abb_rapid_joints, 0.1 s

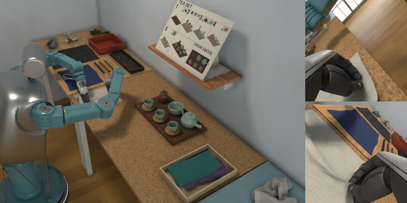R joints 104 17 -69 69 97 -74 -39, 652 -11 14, 0 0 -100, 7 100 0, 0, tips 17 43 121, 21 55 124, 5 50 123. L joints 110 32 -82 117 96 -60 -10, 464 -2 15, 0 -1 -100, 7 100 -1, 2, tips 16 -49 122, 21 -66 125, 4 -66 125. Torso joints 57. Base. Camera -93 -1439 1098, 49 64 -59, 80 -60 1
T_ROB_R: MoveAbsJ [104.4,16.8,-69.2,68.5,97.3,-73.6,-38.5], vmax, fine, tool0;
T_ROB_R: g_MoveTo 0.0;
T_ROB_R: Set_thumb [17.0,43.5,121.0];
T_ROB_R: Set_index [20.8,55.3,124.3];
T_ROB_R: Set_middle [4.6,50.0,122.8];
T_ROB_L: MoveAbsJ [109.8,31.8,-82.0,117.2,95.9,-59.9,-10.4], vmax, fine, tool0;
T_ROB_L: g_MoveTo 1.8;
T_ROB_L: Set_thumb [16.0,-49.2,122.0];
T_ROB_L: Set_index [21.1,-66.1,124.8];
T_ROB_L: Set_middle [4.0,-65.8,124.7];
Set_torso [57.4];
Set_base [0.0,0.0,0.0];

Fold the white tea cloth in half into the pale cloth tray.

T_ROB_R: MoveAbsJ [104.2,16.8,-69.4,68.3,97.1,-73.6,-38.7], vmax, fine, tool0;
T_ROB_R: Set_thumb [17.8,59.5,114.0];
T_ROB_R: Set_index [20.0,40.9,118.2];
T_ROB_R: Set_middle [4.5,45.0,120.8];
T_ROB_L: MoveAbsJ [109.5,31.8,-82.1,117.1,95.7,-59.9,-10.7], vmax, fine, tool0;
T_ROB_L: g_MoveTo 0.0;
T_ROB_L: Set_thumb [18.4,-67.9,112.5];
T_ROB_L: Set_index [20.1,-51.5,120.2];
T_ROB_L: Set_middle [4.0,-59.9,122.6];
